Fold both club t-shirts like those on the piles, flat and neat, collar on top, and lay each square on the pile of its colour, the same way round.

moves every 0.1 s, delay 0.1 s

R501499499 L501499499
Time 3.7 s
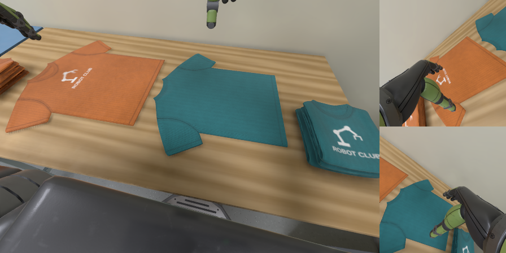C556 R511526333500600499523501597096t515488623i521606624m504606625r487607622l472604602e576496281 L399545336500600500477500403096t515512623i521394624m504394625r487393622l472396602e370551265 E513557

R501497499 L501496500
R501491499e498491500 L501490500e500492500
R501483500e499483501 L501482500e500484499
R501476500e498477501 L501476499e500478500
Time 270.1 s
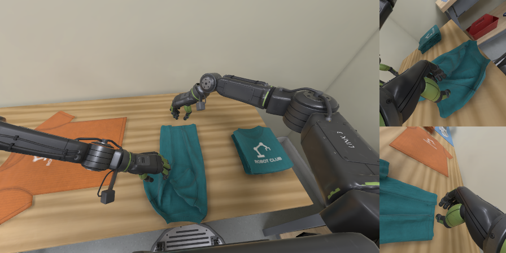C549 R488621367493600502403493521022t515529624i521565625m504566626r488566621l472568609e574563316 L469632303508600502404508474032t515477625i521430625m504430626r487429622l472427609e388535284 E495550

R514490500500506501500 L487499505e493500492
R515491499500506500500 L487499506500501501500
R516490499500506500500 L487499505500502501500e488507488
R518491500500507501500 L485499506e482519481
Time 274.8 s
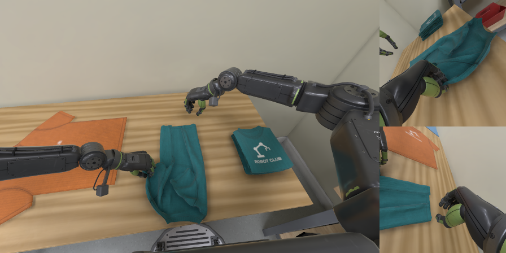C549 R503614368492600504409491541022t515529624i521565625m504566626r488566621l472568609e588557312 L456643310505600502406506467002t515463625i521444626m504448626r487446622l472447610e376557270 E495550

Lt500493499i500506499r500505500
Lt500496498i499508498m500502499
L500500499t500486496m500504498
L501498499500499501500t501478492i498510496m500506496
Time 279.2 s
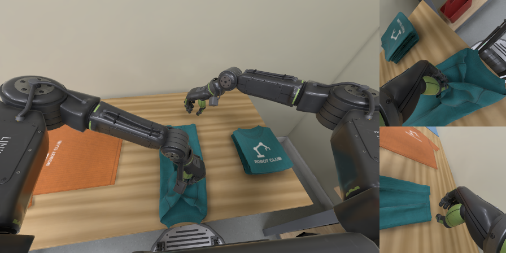C549 R502614368492600504409491541022t515529624i521565625m504566626r488566621l472568609e588557312 L495636302463593496408463491000t516459625i523446626m503452626r487453622l472451610e423549307 E495550

hold
Rt500494500i500506500m500506500r500506500l500506500 Lt501477491
R499499499500501500500t500493500i500507500m500507500r500507500l500507500 L500501499501499497500t500486494i497507497m501499498r499494501l499495500
L502502500501498493500t499505499i499492500m501490499r499483502l498484501
R499499500500501500500 L503503500501498490500t499518499i499488499m500479500r500481500l499477500
R499499501499502499500 L504503500501498489500t499522500i499483499m501482500r500482499l501481499e485510495
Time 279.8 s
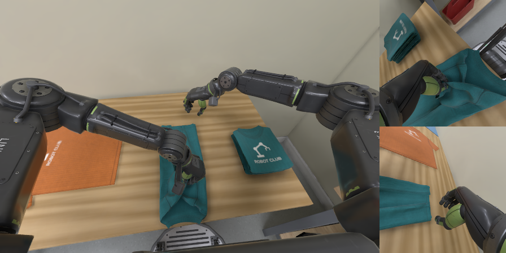C549 R502614368492600504409491542034t515523624i521571625m504572626r488572621l472574609e588557312 L496636302467594497406467490000t516459624i522444626m503449625r487447623l471446610e421551306 E495550

R499500501499503499500 L504502499501498488500i499486499m501485500r501489499e485510494
R499500501500503499500 L505502500502497488500t500507500i499492500r501493499l501495499
R499499502500504499500 L507501501502496489500t500501500i500498500
R499501503499505499500 L508501500502496489500
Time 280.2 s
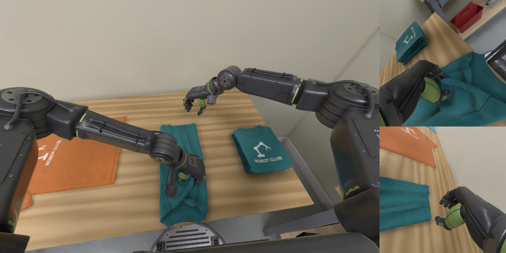C549 R502613369493600503411493545035t515522624i521572625m504573626r488573621l472575609e587556312 L499637303484599498402484486036t515479624i521427625m504429625r487428622l472427609e414555304 E495550

R499501504499506498500 L508500501502496490500
R499501504499506498500 L508500501501497492500
R499502502499506498500 L505497500501498495500
R499503502499506498500 L502492499501498498500
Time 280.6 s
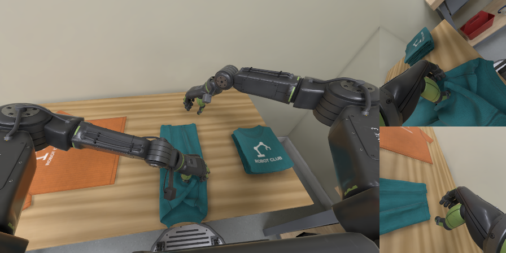C549 R502614371496600502415496552035t515522624i521572625m504573626r488573621l472575609e585555313 L503638303498600500402498480037t515479625i521427625m504428625r488427621l472425609e410562301 E495550

R499502502500507498500 L500485500500497500500
R499502501500507498500e495494502 L500479501500496500500
R499503500499506499500 L498479503500493500500
R499503500498506500500 L496481505500490500500
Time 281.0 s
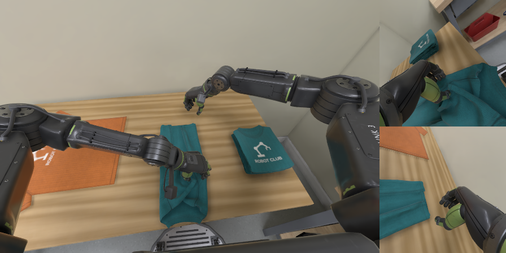C549 R502616372499600501420499560035t515522624i521572625m504573626r488573621l472575609e583553314 L504632304500600500403500476037t515479625i521427625m504428625r488427621l472425609e408560300 E495550

R500504499498506500500 L489484512500488500500
R500504499498506500500 L481485519500486500500
R499504499498506501500 L472487526500485500500
R499504499498506501500 L467489531500485500500e476487485
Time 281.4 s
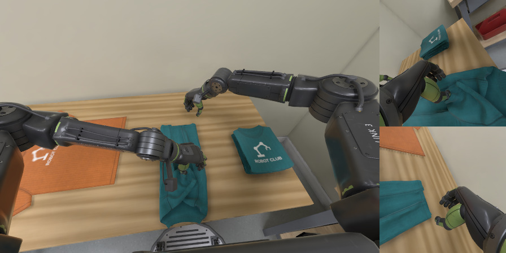C549 R502618372499600498426501567035t515522624i521572625m504573626r488573621l472575609e582553315 L499625309500600500409500459037t515479625i521427625m504428625r488427621l472425609e403558298 E495550

R499505499497506501500 L465492535500485500500e478487485
R498506499497507502500 L465493537500484501500
R498507499498507502500 L468496537500484501500
R498506499498506501500 L473496537500485500500
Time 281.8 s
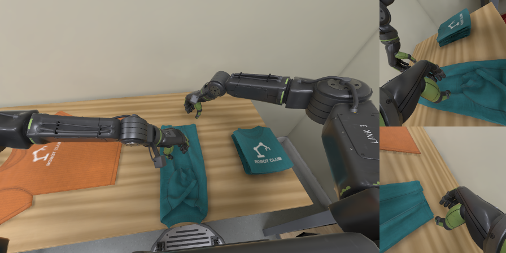C549 R501622372497600494433502574035t515522624i521572625m504573626r488573621l472575609e581555315 L484622324500600500420500439037t515479625i521427625m504428625r488427621l472425609e394554291 E495550

R499506498498506501500 L479498536498485499500
R499507498498506501500 L483500535497486498500
R498507498498506501500 L485504535496486498500e506501505
R498507498498506501500 L486506535496486497500e507501506
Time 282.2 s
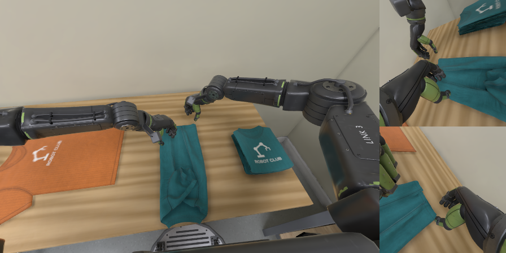C549 R501625372494599491440504580035t515522624i521572625m504573626r488573621l472575609e580556315 L474622340502600497436499423037t515479625i521427625m504428625r488427621l472425609e392554289 E495550

R498507498498505502500 L487508535496486497500
R498507498498505501500 L488510535496486498500
R498504499498504501500 L491509533497487498500
R499504498499503501500 L493510529497488498500
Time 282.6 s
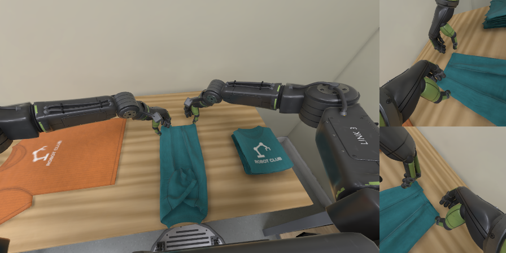C549 R499629371491599488447506584035t515522624i521572625m504573626r488573621l472575609e578558315 L469625355508599491453496412037t515479625i521427625m504428625r488427621l472425609e396556293 E495550

R500503498499503501500 L495509524498490498500
R500502498499503500500 L497507518499493498500
R500501499 L498504512499495499500
L499503507
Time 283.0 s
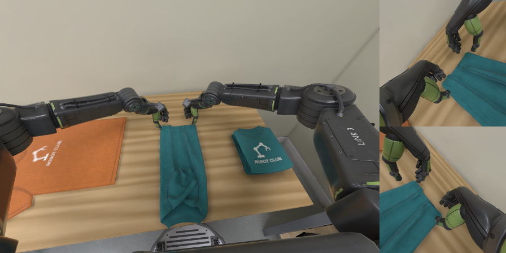C549 R499630371490599486451507587035t515522624i521572625m504573626r488573621l472575609e578559315 L466629366512599489466494406037t515479625i521427625m504428625r488427621l472425609e401560296 E495550

R500500499 L499501503500499500500
hold
hold
hold
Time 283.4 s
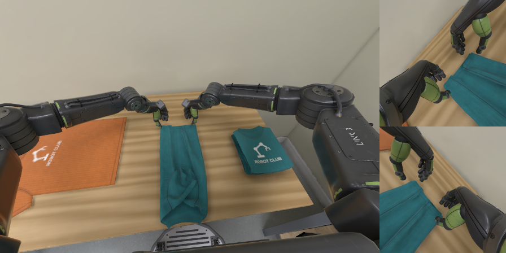C549 R499631371490599486451507587035t515522624i521572625m504573626r488573621l472575609e577559315 L466630368513598488469493405037t515479625i521427625m504428625r488427621l472425609e402560297 E495550

hold
R500500499 L501500500
R500502499 L501503501
R499506500 L502506502
R499509500 L502508504
R499511500 L502510505e509505504
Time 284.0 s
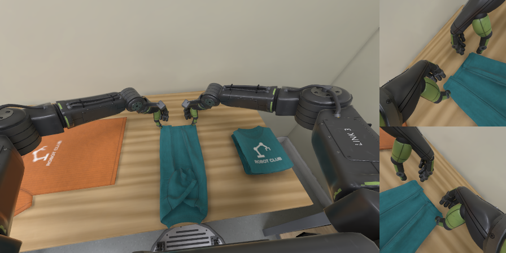C549 R499633372490599486451507587035t515522624i521572625m504573626r488573621l472575609e577560316 L466632369513598488469493405037t515479625i521427625m504428625r488427621l472425609e403561297 E495550

R499512500 L502511503e509504505
R499511500 L502511502
R500511499e494505501 L501511501
R500510499 L502510500
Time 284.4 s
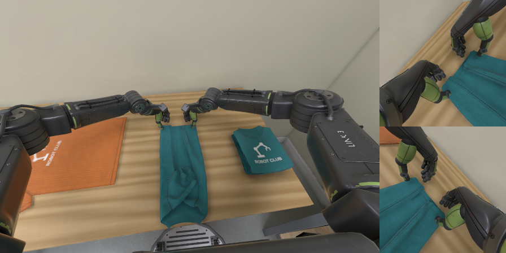C549 R498638372490599486451507587035t515522624i521572625m504573626r488573621l472575609e575563315 L466637371513598488469493405037t515479625i521427625m504428625r488427621l472425609e406563298 E495550

R499510498 L502510499
R499508498 L501508498
R499504499 L500505499
hold
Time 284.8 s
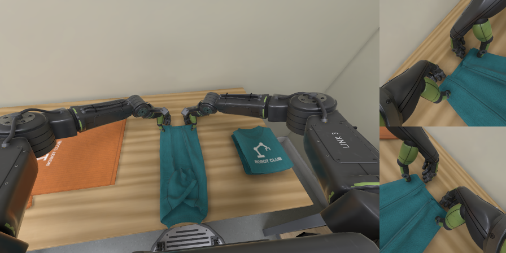C549 R498642372490599486451507587035t515522624i521572625m504572625r488573621l472575609e574565316 L467642372513598488469493405037t515479625i521427625m504428625r488427621l472425609e408566299 E495550

hold
R501501497t500505500i500495500m500496500r500495500l500495500 L500500498t500494500i500505500m499504501r500504500l500506500
R502501496 L499500496
R502501495i500495500l500495500 Lt500494500i500505500r500504500l500506500
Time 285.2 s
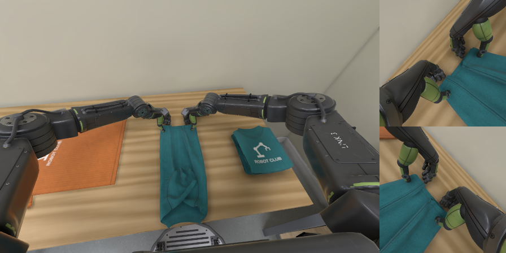C549 R498642372490599487451506587034t515522624i521571626m504571625r488572621l472574609e573565316 L467642372513599489469493405035t515478625i521428625m504428625r488428621l472426609e408566299 E495550

R502501495t500504500i500494500m500496500r500496500l500495500 L499501495t500495500i500506500m500505500r500504500l500505500
R502501496m500496501r500496500l501495500 L499501495t500495500m500505500r500504500l500505500
R502501496t500503501i500494500r500496500l501495500 L499501495t500495500i500506500m500505500r500504500l500505500
R502501495t500504501i500494500m500496501r500496500l500495500 L499500496t500495500i500506500m500504501r500504500l500505500
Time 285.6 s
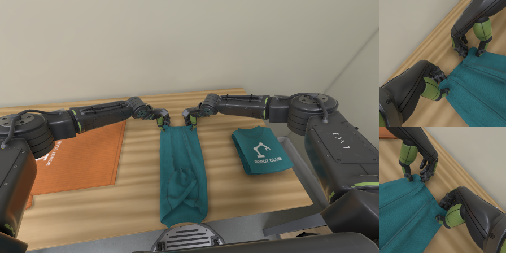C549 R498643371490599487451507587022t515528624i521564626m504566625r488566621l472567609e574565315 L467642371513599489469494405021t515471625i521436626m504435625r488433621l472434609e407566298 E495550

R502501495t500504500i500494500m500495500r500496500l500495500 L499500496t500495500i500506500m500504501r500504500l500505500
R503501495t500506500i500494500m500495500r500496500l500495500 L499500495t500495500i500506500m500505501r500504500l500505500
R503501496t500506500i500493500m500495500r500496500l500495500 L499501495t500494500i500506500m500506500r500504500l501505500
R502501496t500505500i500493500m500495500r500496500l500495500 L499501495t500494500i500507500m500506500r500504500l501505500
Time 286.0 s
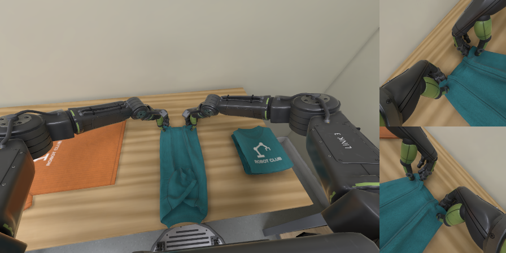C549 R499643370490599487451507587012t515532625i521558626m504560625r488561621l472561609e576565315 L466642370513599489469493405010t515466625i521442626m504440626r488438621l472440609e406566298 E495550

R502501496t500506499i500492499m500495500r500496500l500495500 L499501496t500494499i500507499m500506499r500504500l500505500
Rt499507499i500492498m500494500r500495500l500495500 L499500497t500493499i500508498m500506499r500504500l500505500
Rt499507499m500494500r500495500l500495500 Lt499492499i500507498m500506500r500504500l500505500
Rt499502500i499496499m500494500r500495500l500495500 L500500498t499497499i500503499m500506500r500504500l500505500
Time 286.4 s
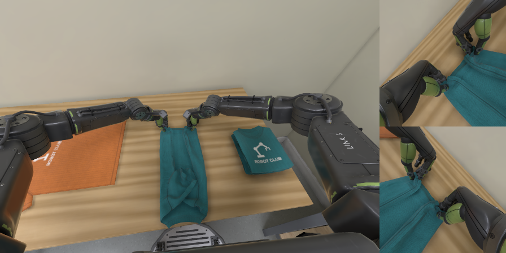C549 R499643369490599487451507587003t516536625i522552626m504555626r488556622l472555609e576565315 L466642369513599489469493405000t516462625i522447626m504446625r488443621l472446609e405566298 E495550

Rt500502499m500493499r500495500l500496500 L500500498m500506500r500505500
R501499497t500509497i499494498m500497498r500494500 L500498497t500488496i499508497m501503498r500508500
R501495496t501517495i499491497m501496498 L500493497t501479493i498510496m501504497
R501488495t502525492i498487495m501495497 L500487496t502472490i498513495m501505496
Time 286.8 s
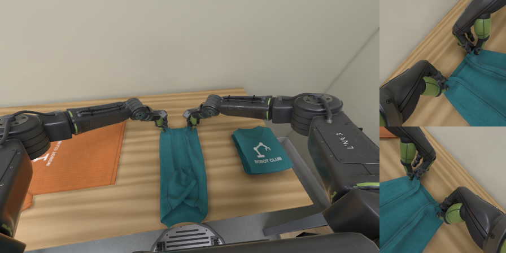C549 R499642369490599487451507587001t515534626i521550626m503551626r488550622l472550609e577565315 L466642368513598488469493405000t515464626i522450626m504451626r488449622l472451609e405566297 E495550

R501483495t501520493i498490496m501495497 L500483495t502473490
R501482495t501514496i499492497m500496498 L501482495
R500483495 L501483495
R500486496e501492501 L500486496
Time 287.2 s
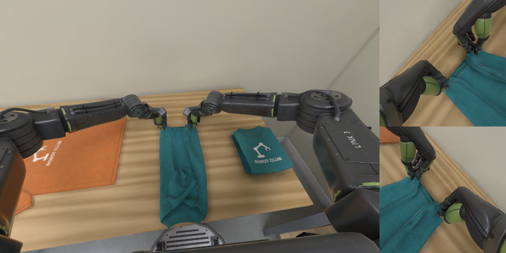C549 R500637367490599487451507587000t515537625i521552626m504552626r488547622l472549609e579562315 L466636367513599489469493405000t515462626i522448626m504450626r488453621l472451609e403563296 E495550

R500489497e502492500 L500490497
Re499496501 L500494498
hold
hold
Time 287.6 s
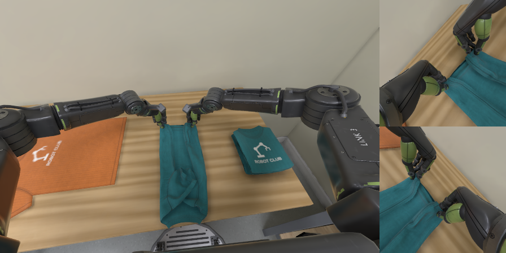C549 R500633366490599487451507587001t515536625i522552626m504552626r488547622l472549609e580559315 L466632366513598489469493405000t515462626i522448626m504450626r488453621l472451609e401561296 E495550

R501499499
hold
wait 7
R500493496501501501500 L500493496501499500500
R501486492502502502500 L500487491502498499500
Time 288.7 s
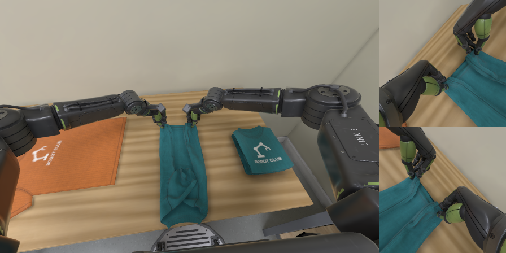C549 R500632366490599486451507587001t515536625i522552626m504552626r488547622l472549609e580559315 L466632366513598489469493405000t515462626i522448626m504450626r488453621l472451609e401561296 E495550

R502478486502503504500 L500479485503496497500e486490491
R503473481503505505500 L501473479504495496500e481488487
R503471478504506505500 L501471476505495496500e481490486
R503473475504506504500t501515495i498490496 L501474473505494496500
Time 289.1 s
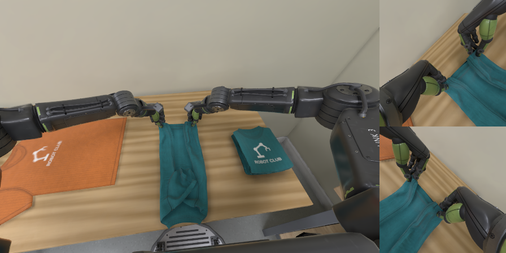C549 R501623360483598491456500590001t515536625i522552626m504552626r488547622l472549609e587556312 L467623359518598495474500403000t515462626i522448626m504450626r488453621l472451609e395557292 E495550

R503473474505506504500t501517494i498489496m501495497 L502474472506493496500
R503477474505506504500t501519493i498488495 L502477472505493497500
R502483478504505504500t502521493i499487495m501494497 L502483478504495498500
R502489485502503503500t502523492i499486495 L502489485503497498500
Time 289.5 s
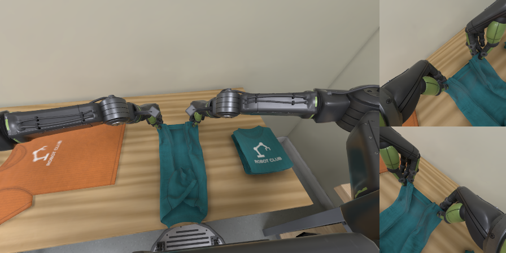C549 R502613350477597500465491593000t515537625i520552626m504553626r488547622l472549609e595554308 L467613348523597505484509402000t515461626i522448626m504449626r488453621l472451609e387556285 E495550

R501495492t502520493m500494497 L502495492
Rt501514495i499490496m500495497 L500498497
Rt501514496m500495498 L500499499
hold
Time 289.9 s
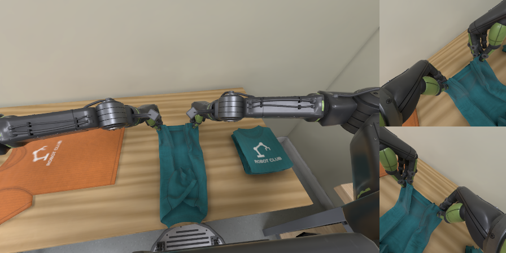C549 R502611348475597502467490594000t515536626i521551626m504553626r488547622l472549609e597555307 L468611346524597507486511402000t515461626i522448626m504449626r488453621l472451609e385556283 E495550

Rm500496498
hold
L501499498
hold
L501499499
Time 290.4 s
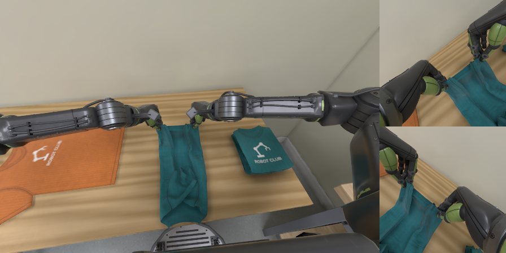C549 R502611348475597502467490594001t515535626i521550625m504552626r488547622l472549609e597555307 L468611346524597507486510402000t515461626i522448626m504449626r488453621l472451609e385556283 E495550

hold
hold
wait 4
B495500500
B483500500
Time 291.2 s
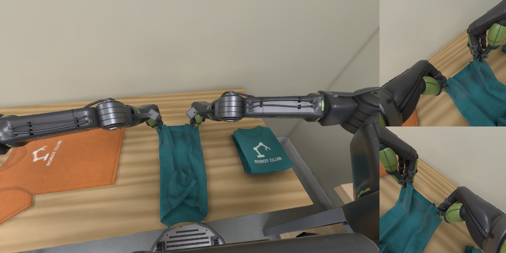C549 R502611348475597501467490594001t515536626i521550625m504553626r488547622l472549609e597555307 L468611345524597507486510402000t515461626i522448626m504449626r488453621l472451609e386556283 E495550

B469500500
B456500500
B446500500
R501498497501501500500 B441500501
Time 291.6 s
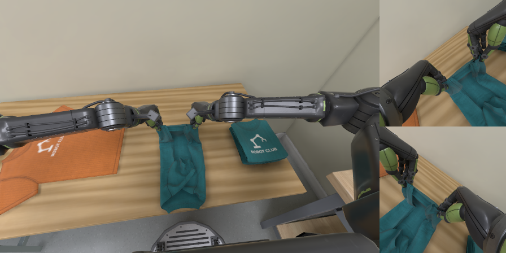C550 R502611346475597501467490594001t515536626i521550625m504553626r488547622l472549609e597555308 L468611344524597507486510402000t515461626i522448626m504449626r488453621l472451609e385556284 E495550

B442500501
B447500500
B456500500
B468500500
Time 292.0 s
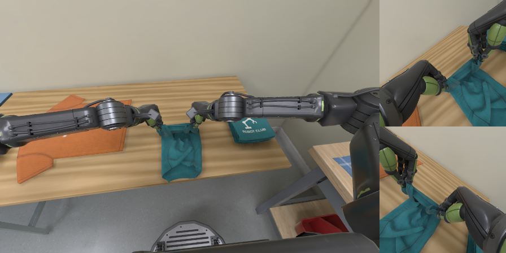C549 R502611348475597503467489594001t515536626i521550625m504552626r488547622l472549609e597555311 L468610346524597507486511402000t515461626i522448626m504449626r488453621l472451609e385556287 E495550

B482500500
hold
hold
hold
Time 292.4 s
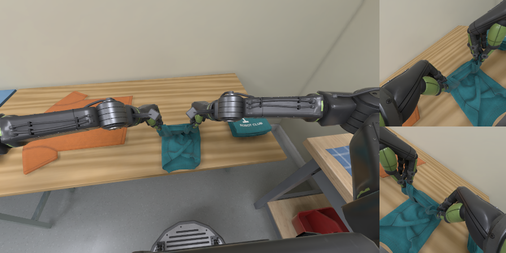C549 R502611349475597502467489594001t515536626i521550625m504552626r488547622l472549609e597555308 L468611346524597507486511402000t515461626i522448626m504449626r488453621l472451609e386556285 E495550

hold
hold
hold
hold
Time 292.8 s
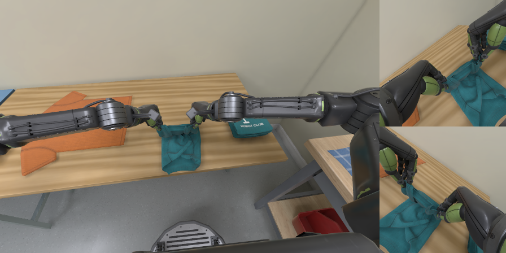C549 R502611347475597502467490594001t515536626i521550625m504552626r488547622l472549609e597555307 L468611345524597507486510402000t515461626i522448626m504449626r488453621l472451609e385556283 E495550

R500499500
hold
hold
hold
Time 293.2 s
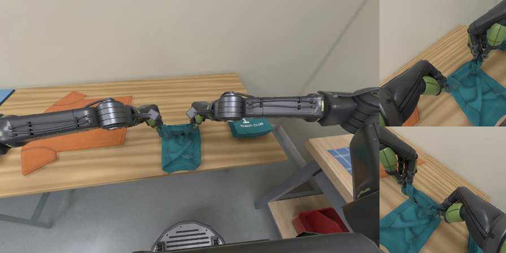C549 R502611348475597502467490594001t515536626i521550625m504552626r488547622l472549609e597555307 L468611346524597507486510402000t515461626i522448626m504449626r488453621l472451609e386556283 E495550

hold
hold
hold
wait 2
R501500497501500500500 L501500497501500500500
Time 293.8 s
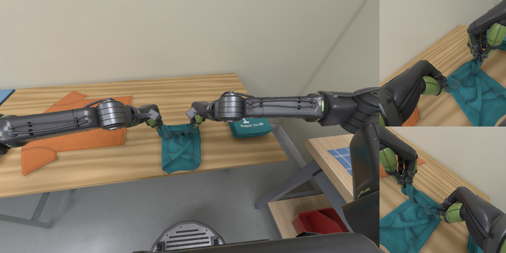C549 R502611348475597502467490594001t515536626i521550625m504552626r488547622l472549609e597555307 L468611346524597507486510402000t515461626i522448626m504449626r488453621l472451609e386556283 E495550

R501501494502501501500 L501501493503499500500
R502505489505502501500 L501504488505498500500
R503507485507502501500 L502508484507497500500
R503511481508503501500 L503511481508497500500
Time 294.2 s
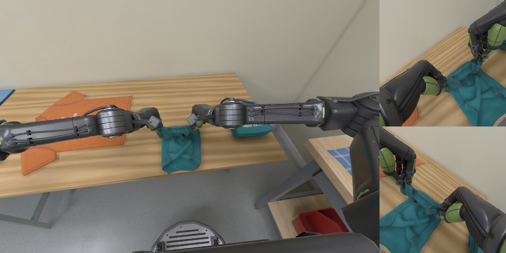C549 R503613345475596508469485594001t515536626i521550625m504553626r488547622l472549609e598557306 L469612342524596512488516402000t515461625i522448626m504449626r488453621l472451609e385558282 E495550

R503513480509503502500 L503514480509497500500
R502516480510503502500 L502516480510496500500
R502517481510504502500 L503517480510496500500
R502518482509503502500t502516495i499492497m500495498e499523494 L503518480509497500500e502523493
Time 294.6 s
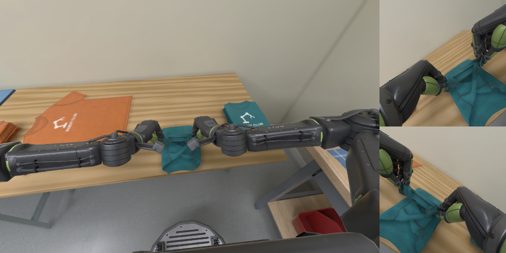C549 R504619338473594522474471592000t514536626i521550625m504553626r488547622l472549609e600567303 L469619335522594527493529405000t515461625i522448626m504449626r488453621l472451609e384568279 E495550

R503520482508502501500 L503520481508498500500e503522493
R502522482507501500500 L503522482507499500500e503523492
R502524483507501500500 L503523483507499500500e504524491
R502524485506501500500 L502523485506499501500e505523491
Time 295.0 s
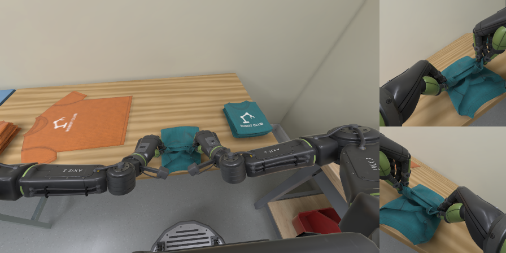C549 R505628331472590533477460589000t514536626i521550625m503552626r488547622l472549609e599577300 L471628328521590538495540408000t515461625i522448626m504449626r488453621l472451609e385578276 E495550

R501521487505501501500m501496498 L501521487505499501500e505519492
R501515491504500501500 L501515491504499500500e504513495
R501509494502500500500 L501509494
R500504497 L500503497501500500500
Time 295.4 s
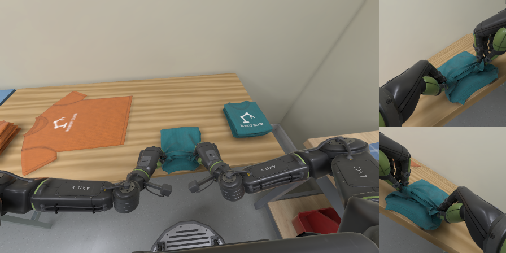C549 R505636327472587540478454586000t514536626i521550625m504552626r488547622l472549609e598585297 L471636324520587544496546411000t515461625i522448626m504449626r488453621l472451609e387586272 E495550

hold
L500499499
hold
R500499499501500500500
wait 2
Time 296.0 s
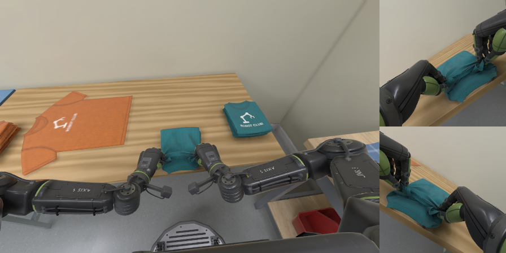C549 R505637326472587540479454586000t514536626i521550625m504552626r488547622l472549609e598586297 L471637323520587545496546411000t515461625i522448626m504449626r488453621l472451609e387587272 E495550

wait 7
R501499499499500499500t501514496i500493498 L500499499499500501500t502476491m501506497r499499500l500499500
R501499499498499499500t501506497i500501500m500503499r499508501l498507501 L500499499498501501500t501487495i499505498m500498499r499492501l499493501
R501498499497498499500t501492499i500514502m500511500r499520502l498517501 L500499499497502501500t500507499i500489500m500490499r499479502l498481502
R501499499496498498500t500483499i499521500m500523501r499523501l500524500 L499500498496502501500t500519499i499479499m500478499r500477501l500475500
